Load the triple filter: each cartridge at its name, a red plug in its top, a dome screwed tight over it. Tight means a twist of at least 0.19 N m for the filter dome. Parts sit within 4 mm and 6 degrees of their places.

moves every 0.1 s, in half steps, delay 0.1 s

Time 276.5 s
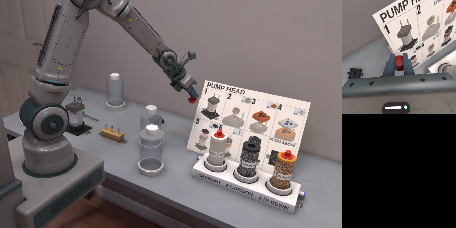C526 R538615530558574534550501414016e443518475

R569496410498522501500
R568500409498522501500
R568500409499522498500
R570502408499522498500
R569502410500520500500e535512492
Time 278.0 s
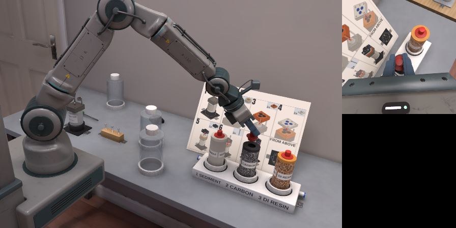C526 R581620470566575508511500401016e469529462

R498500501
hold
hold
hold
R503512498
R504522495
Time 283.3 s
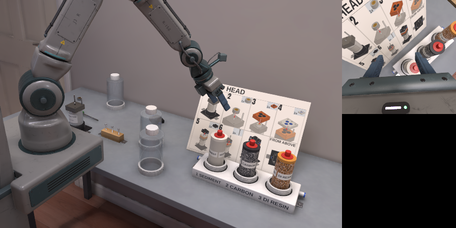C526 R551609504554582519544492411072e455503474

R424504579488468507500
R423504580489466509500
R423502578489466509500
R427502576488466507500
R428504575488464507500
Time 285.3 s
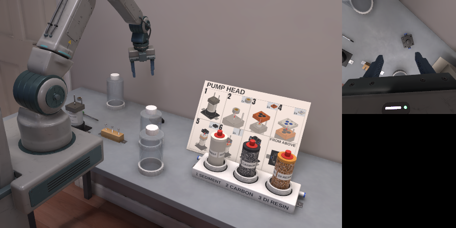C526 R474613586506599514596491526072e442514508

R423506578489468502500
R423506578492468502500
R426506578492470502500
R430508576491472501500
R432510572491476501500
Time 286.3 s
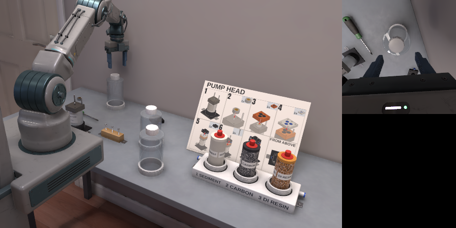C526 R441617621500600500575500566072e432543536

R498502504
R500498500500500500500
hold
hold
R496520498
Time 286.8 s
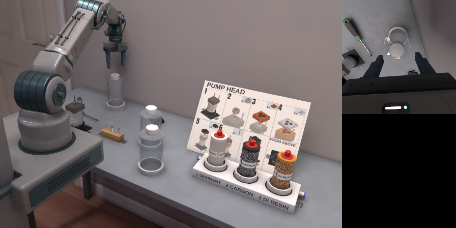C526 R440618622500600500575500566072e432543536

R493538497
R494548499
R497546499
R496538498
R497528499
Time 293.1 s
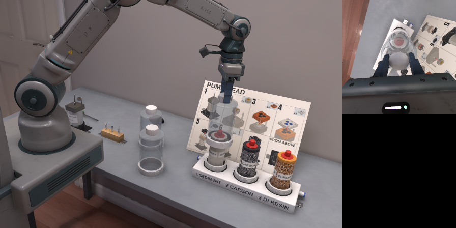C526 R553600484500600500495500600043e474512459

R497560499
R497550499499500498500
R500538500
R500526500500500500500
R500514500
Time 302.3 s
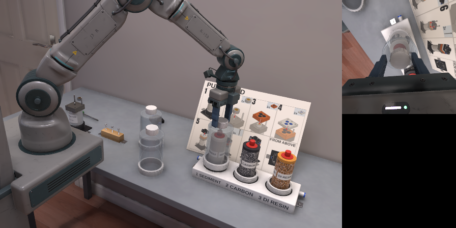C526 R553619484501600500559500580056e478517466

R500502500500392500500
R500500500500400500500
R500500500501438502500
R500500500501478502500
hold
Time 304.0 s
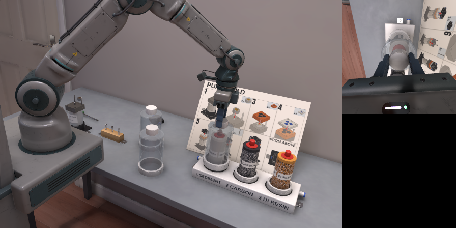C526 R553620484501600500555499584042e479517465

R499500498500608500500
R498500497500608500500e490500537
R497500495499610498500
R497500495499610498500
R494500494500608500500
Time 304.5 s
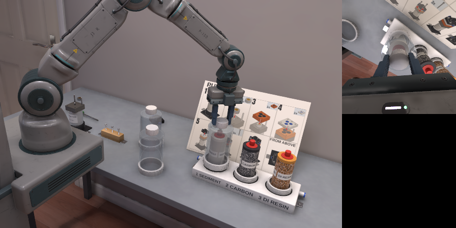C526 R554620485501600501600499497042e477518474

R494500494498608501500
R491500494498608501500
R491500494498608501500
R490500495498610501500
R490500495497610502500
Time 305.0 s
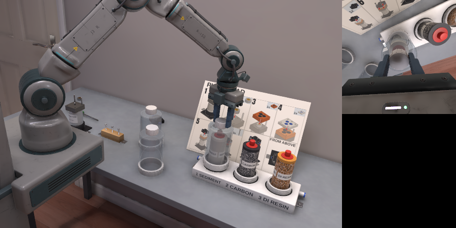C526 R554620484502600501551500414042e475519482

R488500496498608504500
R488500496499608503500
R488500496499608503500
R489500497500608504500e495518541
R489500497500608504500
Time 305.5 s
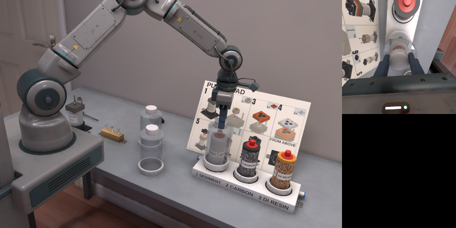C526 R554620484502600500454501411042e474522491

R488500500501608502500
R490500499501608502500
R489500502501608502500
R492500502501608502500
R492500502501608502500
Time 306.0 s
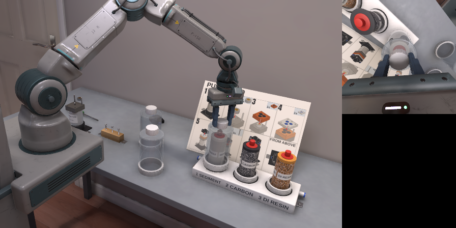C526 R554621484501600500400501493042e473528500

R495500503500608500500
R497500502500608500500
R497500502500608500500e497528533
R498500501500608500500
R498500501500608500500
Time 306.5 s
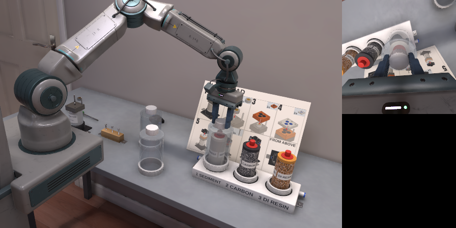C526 R553621484501600500441500581042e472534508

R500500500500608500500
R500500500499608498500e498532527
R502498499499584498500
R501498497499540498500
hold
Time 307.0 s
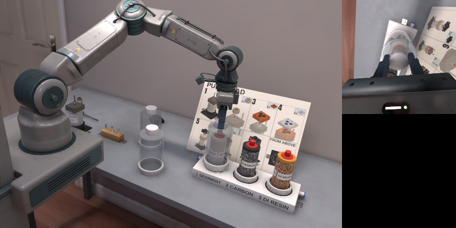C526 R553621485501600500515500599042e472541514

hold
R501498497499500498514
hold
hold
hold
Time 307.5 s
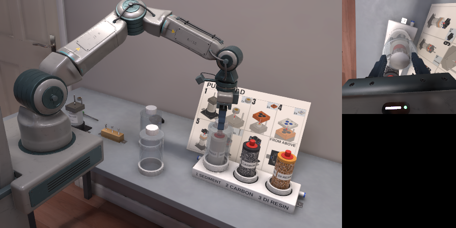C526 R553621484501600500515500599056e472540514

R500500500500492500500
R500500500500454500500
R499500498500412500500
R499498498501394502500e501476478
R500496500498390501500
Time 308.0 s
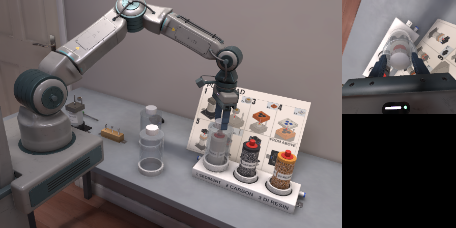C526 R553621484501600500463500593056e472536510

R499498503498390501500
R498500501500390500500
R500500500501390502500
R500500500501390502500
R501500502500388500500
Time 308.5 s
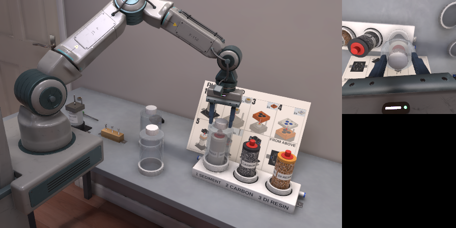C526 R553620484501600500401501516056e473529502

R500500500500388500500e502480473
R499500498500390500500
R498500501500390500500
R500498500500390500500
R500500500499390503500
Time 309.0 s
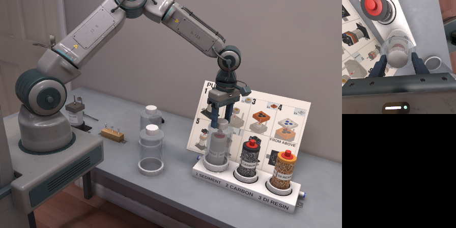C526 R553620484502600500436501423056e473523493

R498500501499390503500
R498500501500390500500
R500498500500390500500
R500500500500390500500e507490472
R501500502501390502500
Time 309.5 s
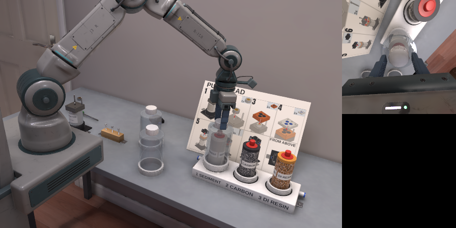C526 R553620484501600500534500406056e475520484

R498500501500390500500
R500500500500390500500
R500500500500390500500
R500500500500390500500
R498500501500390500500
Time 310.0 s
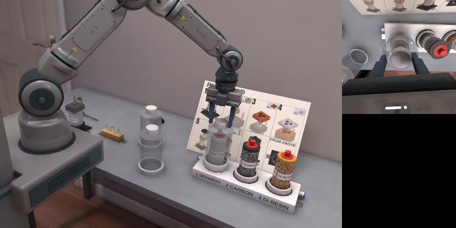C526 R553620484501600500598499481056e477517475

R498500501500390500500
R500500500501390502500
R500500500501390502500e506500475
R500500500500390500500
R498502501500390500500
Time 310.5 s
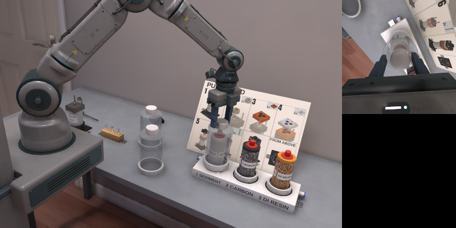C526 R553620484501600500567499574056e478517467

R500502500500390500500
R500502500500390500500
R499502503500396500500e510506456
R498500501500436500500
R501500497500478500500
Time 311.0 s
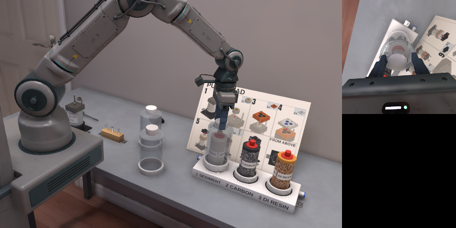C526 R553621484501600500484501599056e481518458

hold
hold
R500500500502500499477
hold
hold
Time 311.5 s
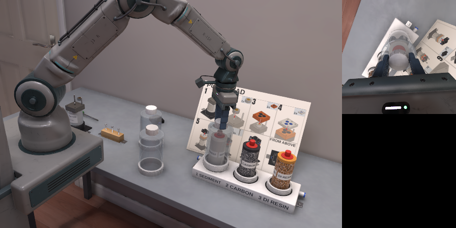C526 R553621484502600500482500598042e481518458

hold
R498500504501508502500
R498500504501546502500
R498500504500586500500
R498500504500606500500
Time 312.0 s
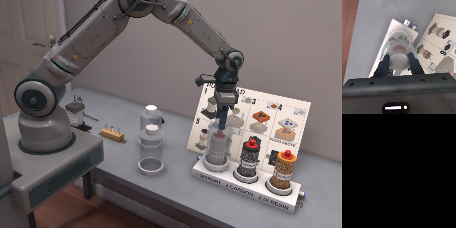C526 R553621484501600500515500599042e480518460

R498500501500610500500
R498500501500610500500
R497500499500610500500
R496500498500610500500
R495500496500610500500
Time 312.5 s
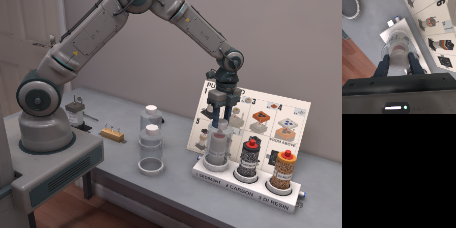C526 R553621485501600500592499540042e478518469

R495500496500610500500
R492500495500610500500
R492500495500610500500
R490500495498612501500
R488500496498612501500
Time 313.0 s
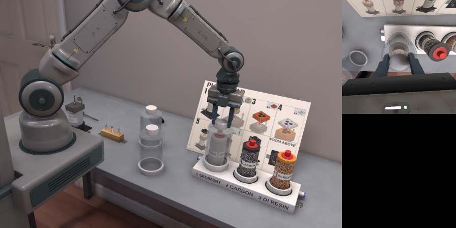C526 R554621485502600501582499443042e477518477

R487500494497610502500
R485500495497610502500
R485500495498610504500
R485500498498610504500
R485500498500610504500
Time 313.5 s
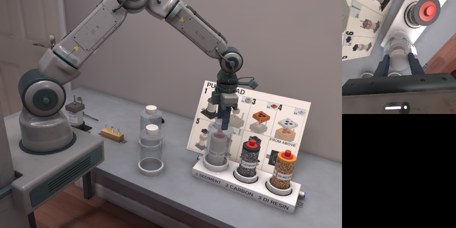C526 R555621484503600500494501400042e475520485

R485500498500610504500
R485500502500610504500e493516542
R485500502502610503500e493518542
R486500504502608503500
R487500506501608502500
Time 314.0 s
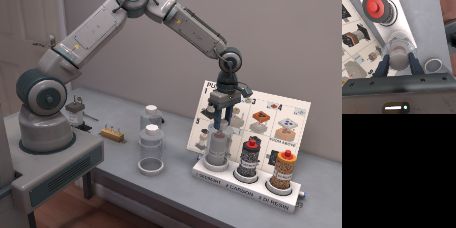C526 R554622483502600500412502453042e474525495

R489500505501610502500
R490500506503610501500
R491500505503608501500
R493500507502600499500
R494498506502592499500
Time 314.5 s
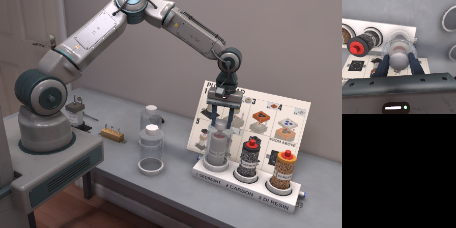C526 R553622483501600500412501548042e473530503

R496498505502582499500
R498498504502572499500
R498498504500564500500
R498498504500562500500
R499498503500560500500e496520521
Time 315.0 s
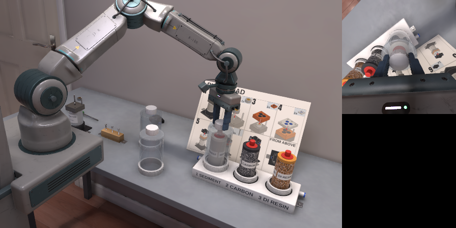C526 R553622484501600500459500591043e472534508

R499498503500556500500
R498498501502552499500
R498500501502546499500
R498500501500534500500
R500500500500522500500
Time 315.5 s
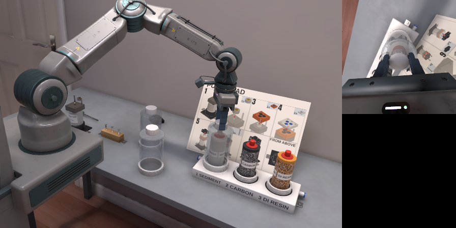C526 R553622484501600500496500600043e472538511

R500500500500514500500
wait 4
R499500498
hold
hold
R500500496500504500523
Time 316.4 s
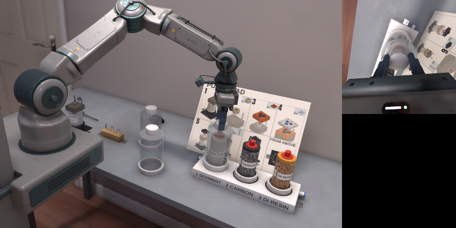C526 R553622484501600500500500600043e472538511

hold
hold
R499500503
hold
hold
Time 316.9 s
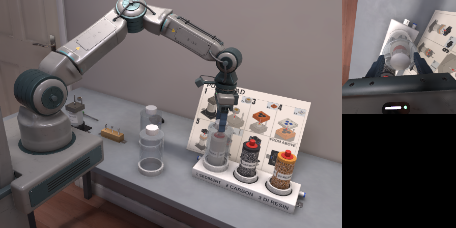C526 R552622484501600500502500600066e472538511

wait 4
R501500502
hold
hold
hold
R495478496
R488456491500498500500
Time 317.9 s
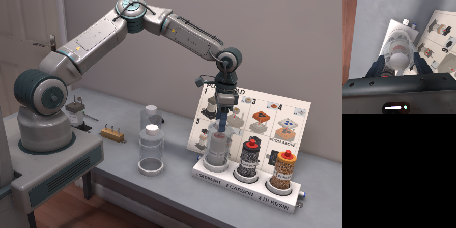C526 R552622484501600500502500600066e472537511

R475446482500486500500
R464448473500472500500
R459456469500464500500
R459464469498464501500
R461468468498466501500
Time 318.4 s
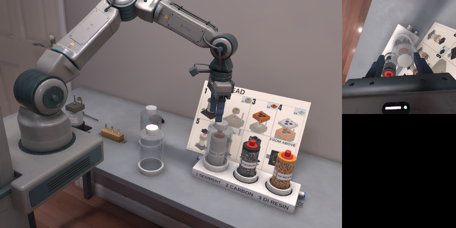C526 R544609478502600500481500598066e463525507

R463470471501468502500
R469474477501478502500e477472486
R481480484500490500500
R491490494498496501500
hold
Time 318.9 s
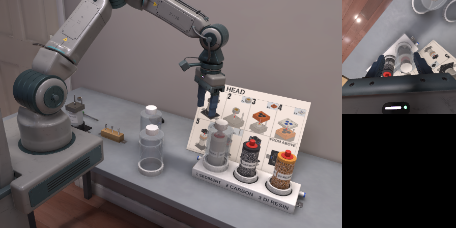C526 R536602472501600501462500592066e458518503

R500500500500500500500
hold
B500500501
B498500507
B494500519
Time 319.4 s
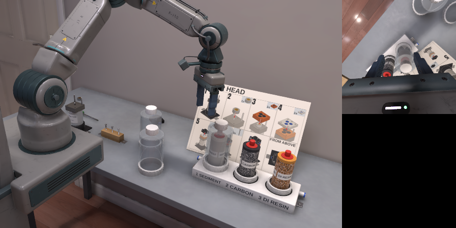C526 R536602472501600500461500592066e457518503

B490500533
B487499546
R498500501 B484499556
B482499564
B480499568
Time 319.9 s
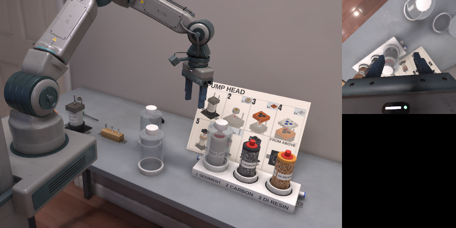C526 R525602489501600500445500584066e442518505

R500498500 B479499572
B478499574
R500500500 B479499574
B480499570
B482499563
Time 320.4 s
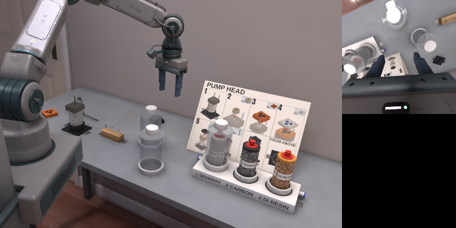C526 R503602508501600501424500565066e418518501

B484499555
B487499544
B491499532
R502500499 B495500519
B498500508
